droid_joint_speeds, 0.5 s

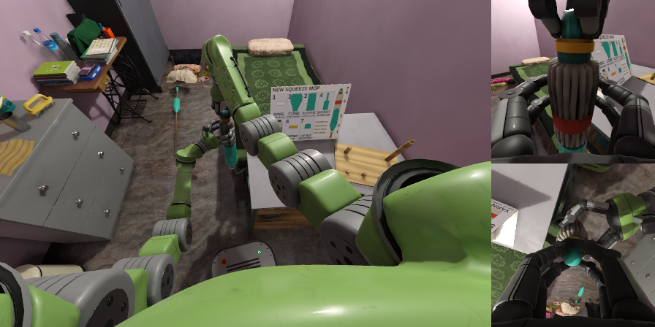R joints -13 62 3 48 119 149 27, 678 -60 1072, 0 1 -100, -26 97 0, 0, tips 20 -6 146, 18 6 146, -18 9 146, -18 -11 145. L joints -8 10 17 61 -109 51 169, 677 -57 984, 62 -78 -9, -78 -62 0, 65, tips 19 40 146, 18 -41 147, -18 -40 146, -18 40 146. Torso joints 767. Base. Camera 100 -15 1598, 50 -12 -86, -23 -97 0

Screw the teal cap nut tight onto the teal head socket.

[0.00, 0.00, -0.01, 0.01, 0.00, 0.00, 0.11, 1.00, 0.000, 0.000, 0.000, 0.000, 0.000, 0.000, 0.000, 0.000, 0.000, 0.000, 0.000, 0.000, 0.00, 0.00, 0.00, 0.00, 0.00, 0.00, 0.00, 0.61, 0.000, 0.000, 0.000, 0.000, 0.000, 0.000, 0.000, 0.000, 0.000, 0.000, 0.000, 0.000, 0.000, 0.000, 0.000, 0.000]
